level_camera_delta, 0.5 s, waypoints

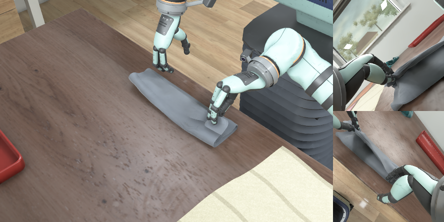R -11 571 767, 30 93 20, -70 36 -61, 44, tips 13 11 104, 18 67 105, 3 68 105. L 56 580 587, -52 77 -36, 58 63 51, 0, tips 12 -31 105, 18 -40 105, 4 -40 106. Base. Camera 629, -4 69 72, 100 6 0

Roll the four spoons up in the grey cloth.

R493479466508501487501t500500500i500500500m500500500 L499496498498500503500t502480492i498512494m500506497 B500500500
